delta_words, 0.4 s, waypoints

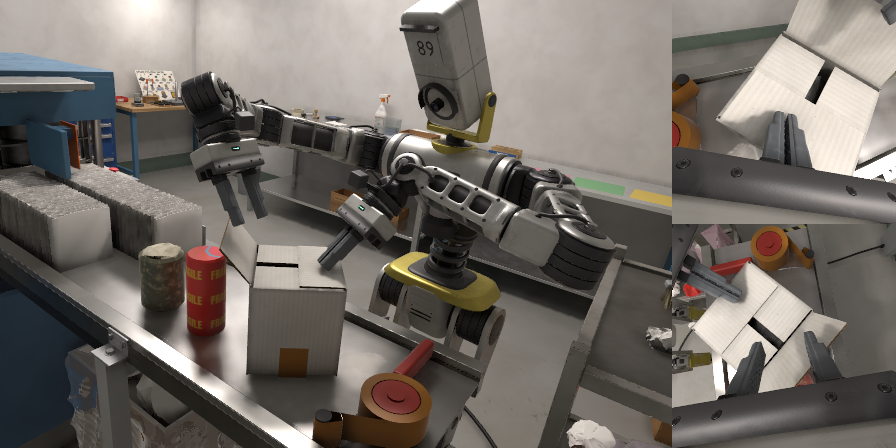R -118 277 737, 43 86 -30, -55 -1 -84, 46. L 19 351 740, -62 73 -28, -42 -1 91, 3. Base. Camera 541, 3 36 93, 100 -10 0

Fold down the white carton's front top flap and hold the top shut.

R left 55 up 5 near 10 tipnear 5 cw 14 tipright 6 L right 1 down 8 near 4 tipaway 1 tipright 1 open 4 B500500500
